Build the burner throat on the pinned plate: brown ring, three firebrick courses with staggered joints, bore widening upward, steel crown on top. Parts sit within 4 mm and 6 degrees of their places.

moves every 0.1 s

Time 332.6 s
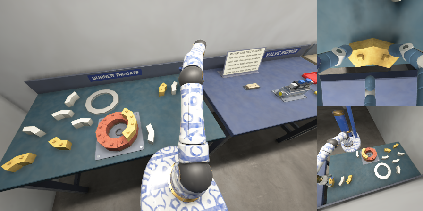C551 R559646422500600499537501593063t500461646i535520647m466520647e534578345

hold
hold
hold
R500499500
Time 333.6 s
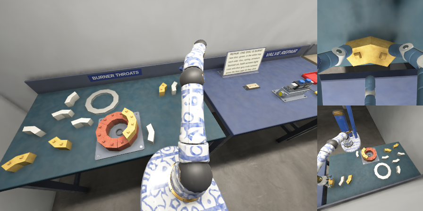C551 R559646423500600500537500593063t500461646i535520647m466520647e534579345

R500505500500501500500
R500510500i499500500m501499500
R500514501501501501500t500504500i494497499m505497499
R500516500t500501500i498499500m502499500
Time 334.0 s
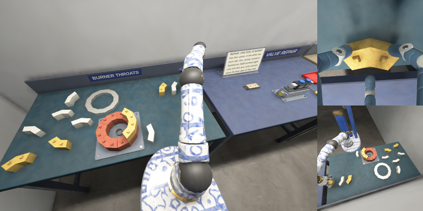C551 R559650423499600500538500592061t500462646i533519647m467519647e534580346

R500517500500500500500t500504500i496498500m504497500
R499516500t500504500i496498500m504498500
R500512500
R500507500t500504500i496498500m504498500
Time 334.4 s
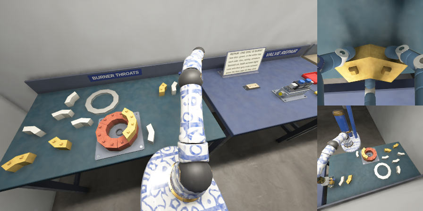C551 R559657423499600500538500592050t500467646i529517647m471517646e534581347

R500503500t500504500i496498500m504498500
Rt500499500i499499500m501499500
Rt500505499i493496498m507496498
Rt500511496i485492494m515491494
Rt500516494i480489490m521488490
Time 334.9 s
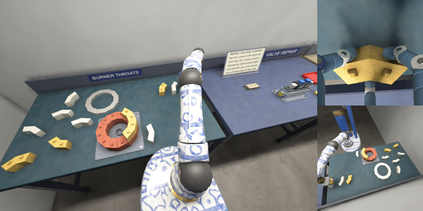C551 R559658423499600500538500592045t500470646i526514646m473515646e533582347

Ri481490492
hold
R500500499i482493493m520488491
hold
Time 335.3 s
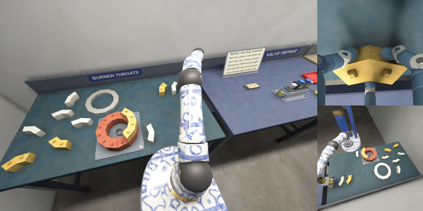C551 R559658423499600500538500592042t500471645i525512645m474515646e533581347

Ri482494493
hold
hold
R501496500
R500491499i481495493
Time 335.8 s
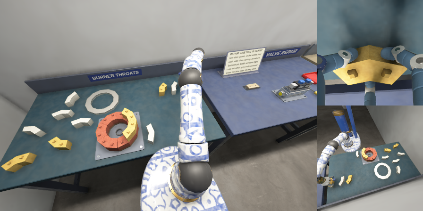C551 R559657423499600500538500592042t500471645i525512645m474515646e533581346

R496486495500498500500
R490483490500496500500
R482482481500492500500e481472484
R475482472500488500500e474463476
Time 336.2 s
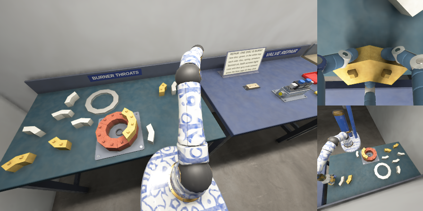C551 R553650416499600500530500595042t500471645i524513645m473515646e529573342

R469481465500486500500e475459469
R466482461500485500500
R464483460500484500500
R464484461499484500500
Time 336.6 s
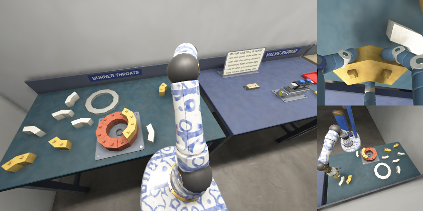C551 R539643400499600502507498600042t500471645i524513645m473515646e520556327

R464485461499484500500t500512496i481496493m520488491
R465487461499484500500
R464487461499484500500
R464488462499485500500
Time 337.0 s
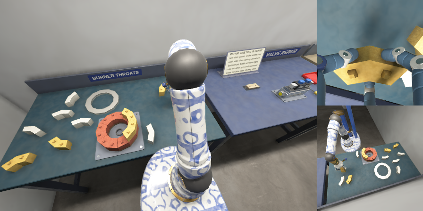C551 R524638383499600501484498599042t500472645i523514645m472515646e517544310

R464488461499484500500
R465488461500484500500
R465488461500484500500
R464488461499484500500
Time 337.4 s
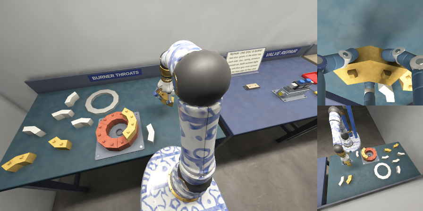C551 R508633366499600502461498592042t500472645i523514645m472515646e519537293

R464489462499484500500
R464489462499484500500
R464489461500484500500
R464490461500484500500
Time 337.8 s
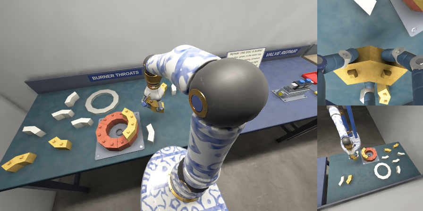C551 R493628349499600502440498580042t500472645i523514645m472515646e525533281

R464490461499484500500i483495493m522489490
R464491462499485500500
R464492462500485500500
R465493461500484500500
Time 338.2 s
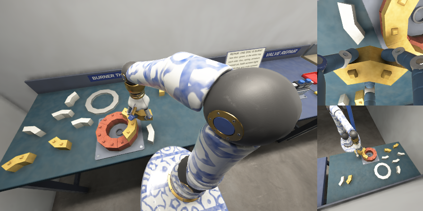C551 R479625334500600502425498566042t500472645i523514645m472515646e528532275

R464494461499484500500
R464495462499484500500
R464497462500484501500
R464498462500484501500
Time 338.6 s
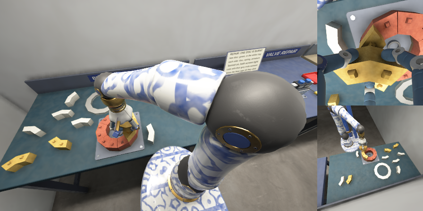C551 R464624317499600503411498546042t500472645i523514645m472515646e528532273

R466500464499485500500
R470503468499487500500
R479505477500491500500
R487507486500494500500
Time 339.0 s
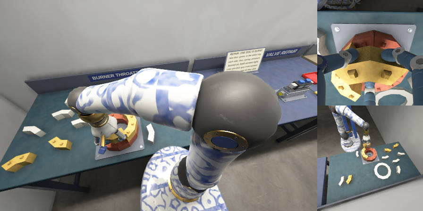C551 R451625303500600503404499527042t500472645i523514645m472515646e523533274

R494505494t499511497i484495494m523490490
hold
R500499500
hold
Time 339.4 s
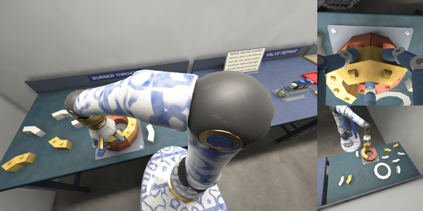C551 R450626302500600502403499526042t500472646i524514646m473516646e521533274

R500500500
R500504501500501501500
R499509502500503501500
R499515503500502500500
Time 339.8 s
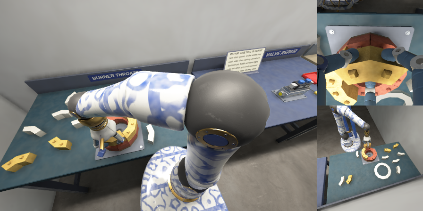C551 R450629303499600502404498528042t500472646i524515646m473516646e521533274

R499518503t499510496
R499519503
R499518503
R499514503
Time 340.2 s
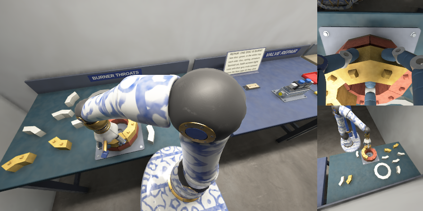C551 R450638304499600502404499528042t500472646i524514646m473516646e516534277

R500510502
R500506501
R500504501t499507497i488496496m517491493
R500502501t500502499i496499499m506497498
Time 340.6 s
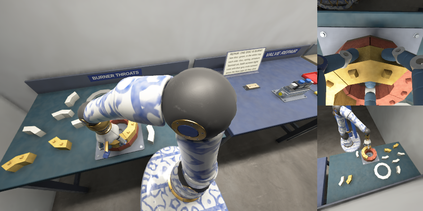C551 R449641305499600502404499528043t500472645i524514646m473516646e514534278

R500501500t500499500i500501500m499500500
Rt500499500i501501500m499501500
Rt500498500i501501500m499501500
Rt500498500i502501500m499501500
Rt500494500i506504500m496503500
Rt500492501i508505500m494504500
Rm496502500
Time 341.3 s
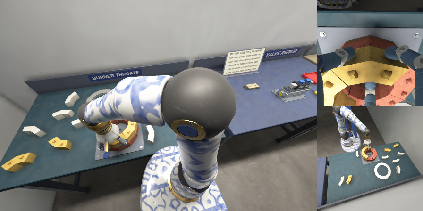C551 R449641305499600502404498528056t500465646i530518646m467519647e514534278

Ri504502501
R500495500t500498500m500499500
R500489500
R500477500500501500500
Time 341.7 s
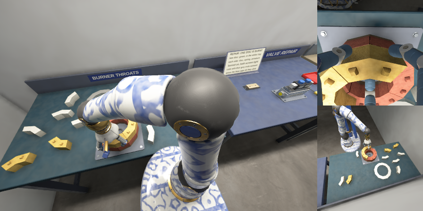C551 R449639305499600502404498528063t500461646i534520647m466520647e515534277

R498466501
R490468503500504500500
R480479505499507500500
R469492508499510500500
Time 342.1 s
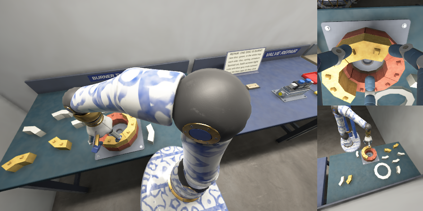C551 R445626306499600502406498534063t500461646i534520647m466519647e516534277

R462501510500512500500e464510510
R457509510500513500500
R455514510500514500500
R455519512500514501500
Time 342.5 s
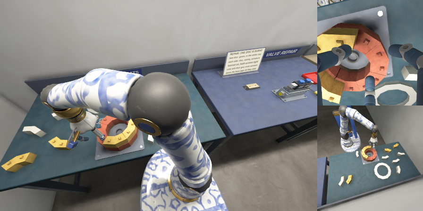C551 R427629310500600501414500551063t500461646i534520647m466519647e499540282

R456523512500514501500
R458526510500514501500
R462527509500513501500
R471525507500509501500
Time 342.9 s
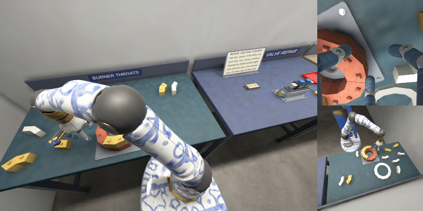C551 R411638314501600500425500566063t500461646i534520647m466519647e481551287

R482522505500505501500
R491514503500503502500
hold
hold
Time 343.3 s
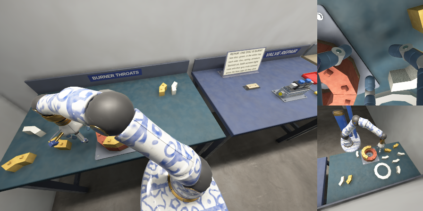C551 R404646316500600500430500572063t500461646i534520647m466519647e476556288

hold
hold
B500504500
B500512500
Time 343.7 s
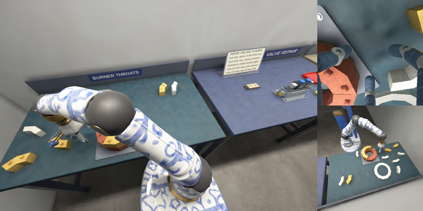C551 R404646315499600500430499571063t500461646i534520647m466519647e476556288

B500521500
B500529500
B500535500
B500539500
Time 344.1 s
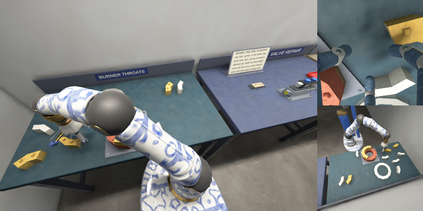C551 R404646315499600500430499571063t500461646i534520647m466519647e476555288

B499540501
B499539501
B500536500
B500529500
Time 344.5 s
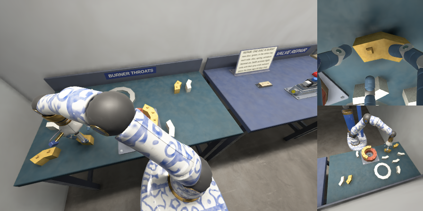C551 R404646316499600500430500571063t500461646i534520647m466519647e478555289

B500522500
R501499499500500500500 B500513500
hold
hold
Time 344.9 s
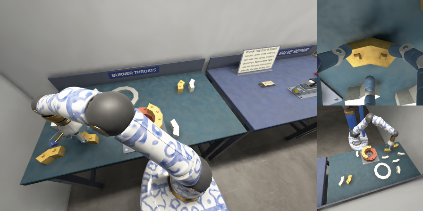C551 R404646315500600500430500571063t500461646i534520647m466519647e476556288

hold
R500500500
hold
hold
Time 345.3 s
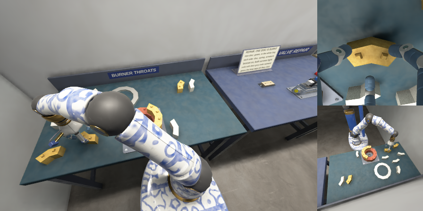C551 R404646315500600500430500571063t500461646i534520647m466519647e476556288

R499505501
R499510502t500502500i499499500m502499500
R499514501t500504500i494496499m505497499
R500516500500499500500t500501500i498498500m502499500
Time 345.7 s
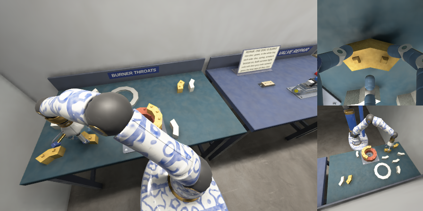C551 R404651316500600500430500571057t500463646i531518647m468518646e475557289

R500517500t500504500i495497500m504498500
R500516500t500504500i496498500m504498500
R500512500i495497500m504498500
R500508500t500504500i495497500m504498500
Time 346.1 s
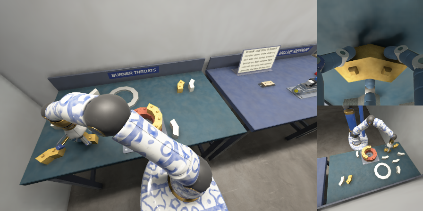C551 R404657316500600500429500571049t500467646i528516647m472516646e473559290

Rt500504500i499500500m504498500
Rt500501500i498500499m501500500
Rt500506498i491496496m508496497
Rt500512496i482491493m516491494
R501499500t500516494i478488490m521488490
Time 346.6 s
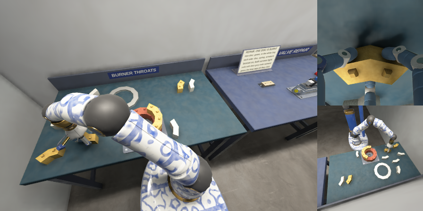C551 R404657316500600500429500571044t500470646i525514646m473516646e473559290

R502494500500501500500i480490491m520488491
R505487500t500513495i481492492m521488490
R515478500500504500500t500512496i481494493
R527473501500507500500
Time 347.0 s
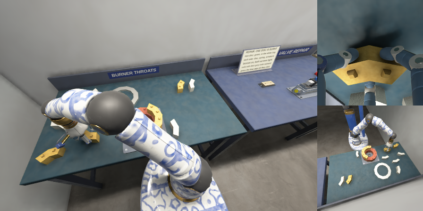C551 R408651316499600500433500574041t500472645i524512645m473515646e476556289

R540472502500511500500m521488491
R549476502500513499500
R553480502501514499500
R554482503501515499500
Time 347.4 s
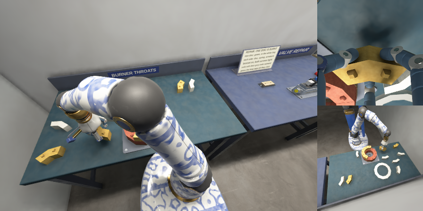C551 R429641317499600501448499585041t500472645i523512646m473515646e492543285

R555483503500515498500i481495492m521489491
R555482502500515498500
R550478502501514499500
R545474502501512499500
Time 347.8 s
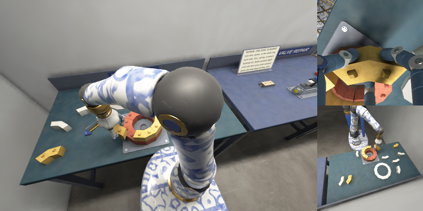C551 R451633318500600502467498594041t500472645i523512646m472515646e511535279

R534475502500509498500
R520481501500505498500
R509489501500503499500i481496493
hold
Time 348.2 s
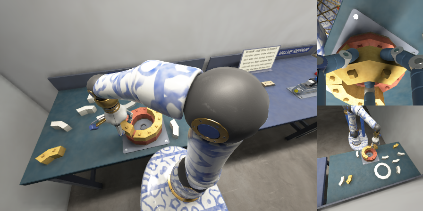C551 R459626318501600502474498597041t500472645i523513646m472515646e521533276

hold
R499499500
hold
Ri481496492m522490490
R500502501
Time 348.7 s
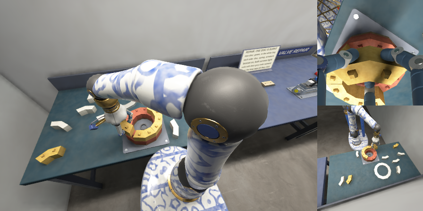C551 R459626318502600502474498597041t500472645i523513646m472515646e521533276

R500506501501502500500
R500511501501503500500
R501517501
R502520502t499510496m523489490
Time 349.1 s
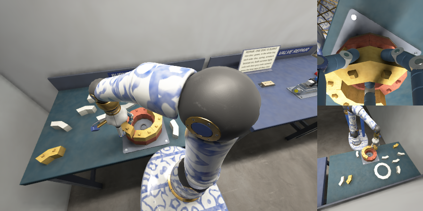C551 R459631319502600503477498597041t500473645i522514646m472516646e519533277

R503519503
R503515502
R502511502
R502508501
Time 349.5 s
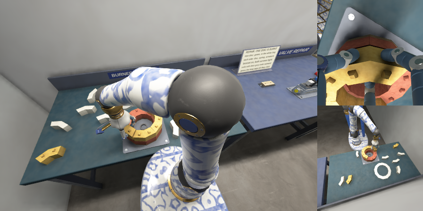C551 R460639320502600503477498597041t500473645i522514646m472516646e516534278

R501505501t499509497m524490490
R501503501t500505498i490498497m513495496
R500502500t500501500i499500500m500499500
R500501500t500499500i501500500m499500500
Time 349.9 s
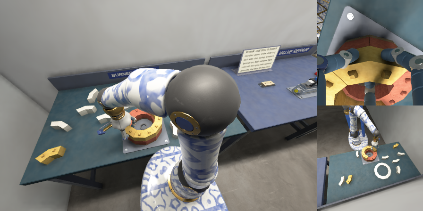C551 R460641320502600503477498597043t500472645i523514646m470516647e516534279

Rt500498500i501501500m499500500
Rt500498500i502501500m499501500
Rt500497500i502502500m499501500
Rt500491501i510506500m494504500
Ri509505500m495504500
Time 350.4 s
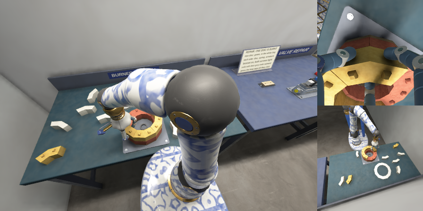C551 R460641320502600503477498597055t500465646i529518646m466519647e515534279

Rm497502500
Rt500497500m501500500
R500498500
R500492500
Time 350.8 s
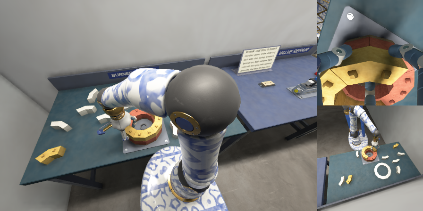C551 R460640320502600503477498597063t500461646i534520646m466520647e516534279

R500483500
R501472500
R498468499
R492474498
